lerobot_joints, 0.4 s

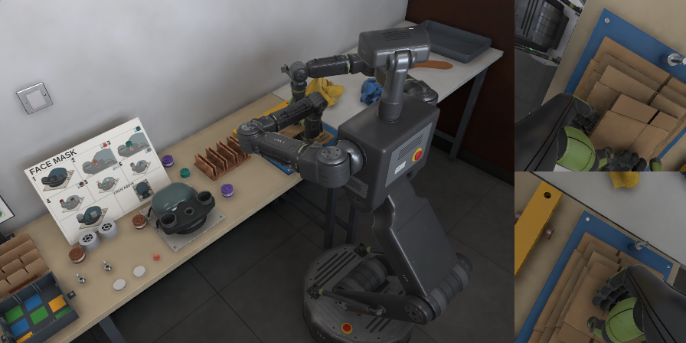R joints 89 27 -90 86 90 -89 160, 522 -70 93, 11 61 -79, -14 -78 -61, 16, tips 15 31 125, 21 62 126, 4 62 125, -12 63 122, -28 65 109. L joints 83 12 -90 110 62 -84 -103, 441 -64 90, 78 -34 -52, 50 -17 85, 21, tips 15 -29 125, 21 -65 125, 4 -64 125, -13 -64 121, -28 -64 110. Torso joints 362. Base. Camera -506 902 1128, 58 -44 -69, -65 -76 -7
{"right_j1.pos": 89.2, "right_j2.pos": 27.0, "right_j3.pos": -90.0, "right_j4.pos": 86.3, "right_j5.pos": 89.7, "right_j6.pos": -88.7, "right_j7.pos": 159.6, "right_grip.pos": 16, "right_thumb_x.pos": 14.8, "right_thumb_y.pos": 31.2, "right_thumb_z.pos": 124.6, "right_index_x.pos": 20.8, "right_index_y.pos": 61.7, "right_index_z.pos": 125.5, "right_middle_x.pos": 3.9, "right_middle_y.pos": 62.0, "right_middle_z.pos": 125.2, "right_ring_x.pos": -12.3, "right_ring_y.pos": 62.8, "right_ring_z.pos": 121.7, "right_little_x.pos": -27.9, "right_little_y.pos": 65.1, "right_little_z.pos": 109.3, "left_j1.pos": 82.9, "left_j2.pos": 11.8, "left_j3.pos": -90.0, "left_j4.pos": 109.6, "left_j5.pos": 62.5, "left_j6.pos": -83.6, "left_j7.pos": -103.0, "left_grip.pos": 22, "left_thumb_x.pos": 15.0, "left_thumb_y.pos": -28.7, "left_thumb_z.pos": 124.8, "left_index_x.pos": 20.9, "left_index_y.pos": -65.3, "left_index_z.pos": 125.3, "left_middle_x.pos": 3.8, "left_middle_y.pos": -64.4, "left_middle_z.pos": 125.4, "left_ring_x.pos": -12.7, "left_ring_y.pos": -63.7, "left_ring_z.pos": 121.0, "left_little_x.pos": -28.0, "left_little_y.pos": -64.2, "left_little_z.pos": 109.5, "t1.pos": 361.8, "forward.pos": 0.0, "left.pos": 0.0, "turn_left.pos": 0.0}

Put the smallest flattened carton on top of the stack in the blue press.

{"right_j1.pos": 87.1, "right_j2.pos": 25.8, "right_j3.pos": -91.9, "right_j4.pos": 85.5, "right_j5.pos": 88.0, "right_j6.pos": -85.7, "right_j7.pos": 160.1, "right_grip.pos": 17, "right_thumb_x.pos": 14.7, "right_thumb_y.pos": 31.2, "right_thumb_z.pos": 124.2, "right_index_x.pos": 20.8, "right_index_y.pos": 61.5, "right_index_z.pos": 125.3, "right_middle_x.pos": 3.9, "right_middle_y.pos": 62.0, "right_middle_z.pos": 125.2, "right_ring_x.pos": -12.3, "right_ring_y.pos": 63.3, "right_ring_z.pos": 121.7, "right_little_x.pos": -27.8, "right_little_y.pos": 65.3, "right_little_z.pos": 109.3, "left_j1.pos": 81.5, "left_j2.pos": 9.8, "left_j3.pos": -92.3, "left_j4.pos": 107.4, "left_j5.pos": 62.2, "left_j6.pos": -84.4, "left_j7.pos": -103.2, "left_grip.pos": 22, "left_thumb_x.pos": 14.9, "left_thumb_y.pos": -29.4, "left_thumb_z.pos": 123.9, "left_index_x.pos": 20.9, "left_index_y.pos": -65.3, "left_index_z.pos": 125.3, "left_middle_x.pos": 3.8, "left_middle_y.pos": -64.7, "left_middle_z.pos": 125.3, "left_ring_x.pos": -12.7, "left_ring_y.pos": -64.3, "left_ring_z.pos": 121.4, "left_little_x.pos": -27.0, "left_little_y.pos": -67.3, "left_little_z.pos": 109.5, "t1.pos": 367.1, "forward.pos": 0.0, "left.pos": 0.0, "turn_left.pos": 0.0}
